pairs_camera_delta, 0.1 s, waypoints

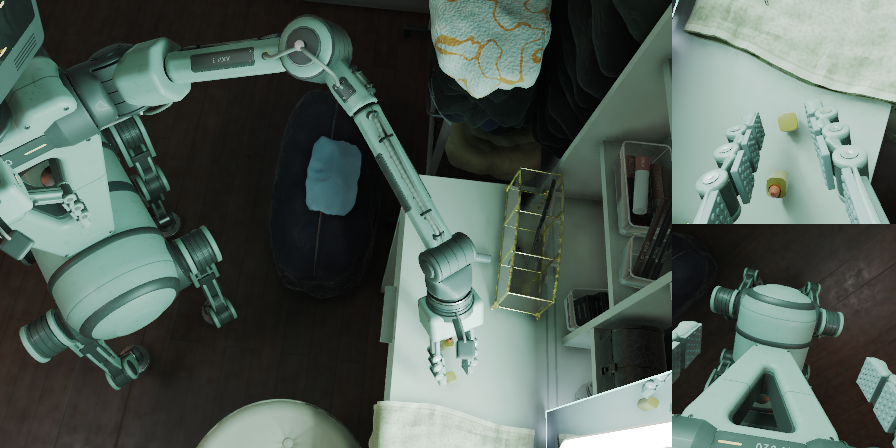R -381 28 756, 0 40 92, -84 50 -22, 116. L 190 232 952, 16 77 62, -94 32 -15, 36. Camera 1038, 1 -40 -92

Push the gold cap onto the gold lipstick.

R: position x=+0 y=+0 z=+0 rotation rx=+0.1 ry=+0.0 rz=+0.0 | L: position x=+0 y=+7 z=+7 rotation rx=+0.1 ry=+0.1 rz=-0.2
